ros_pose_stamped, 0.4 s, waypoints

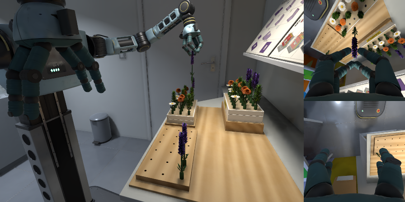R 438 -250 347, 0 0 -100, 0 100 0, 112, tips 19 -66 131, 19 66 131, -19 66 131, -19 -66 131. L 530 436 383, 23 -20 -95, 64 77 0, 13, tips 19 15 130, 19 -14 130, -19 -6 128, -19 6 128. Base. Camera 685 -422 413, -41 85 -32, 91 42 -6
right_pose: {position: {x: 0.4385, y: -0.2505, z: 0.3468}, orientation: {x: 0.000, y: -1.000, z: 0.000, w: 0.000}}
right_gripper: {position: 0.1117}
right_thumb: {thumb_x: 0.0186, thumb_y: -0.0659, thumb_z: 0.1311}
right_index: {index_x: 0.0186, index_y: 0.0657, index_z: 0.1312}
right_middle: {middle_x: -0.0186, middle_y: 0.0657, middle_z: 0.1312}
right_ring: {ring_x: -0.0186, ring_y: -0.0657, ring_z: 0.1312}
left_pose: {position: {x: 0.5302, y: 0.4363, z: 0.3828}, orientation: {x: 0.335, y: 0.930, z: -0.054, w: 0.144}}
left_gripper: {position: 0.0129}
left_thumb: {thumb_x: 0.0186, thumb_y: 0.0147, thumb_z: 0.1298}
left_index: {index_x: 0.0186, index_y: -0.0143, index_z: 0.1300}
left_middle: {middle_x: -0.0186, middle_y: -0.0056, middle_z: 0.1282}
left_ring: {ring_x: -0.0186, ring_y: 0.0057, ring_z: 0.1281}
base: {forward: 0.0000, left: 0.0000, turn_left: 0.000}

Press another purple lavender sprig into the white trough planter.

right_pose: {position: {x: 0.4385, y: -0.2511, z: 0.3463}, orientation: {x: 0.000, y: -1.000, z: 0.000, w: 0.000}}
right_thumb: {thumb_x: 0.0186, thumb_y: -0.0658, thumb_z: 0.1312}
left_pose: {position: {x: 0.5151, y: 0.5174, z: 0.3428}, orientation: {x: 0.334, y: 0.931, z: -0.050, w: 0.142}}
left_gripper: {position: 0.0000}
left_thumb: {thumb_x: 0.0186, thumb_y: 0.0053, thumb_z: 0.1259}
left_index: {index_x: 0.0186, index_y: 0.0022, index_z: 0.1226}
left_middle: {middle_x: -0.0186, middle_y: 0.0050, middle_z: 0.1227}
left_ring: {ring_x: -0.0186, ring_y: -0.0049, ring_z: 0.1226}
base: {forward: -0.0001, left: 0.0000, turn_left: 0.000}
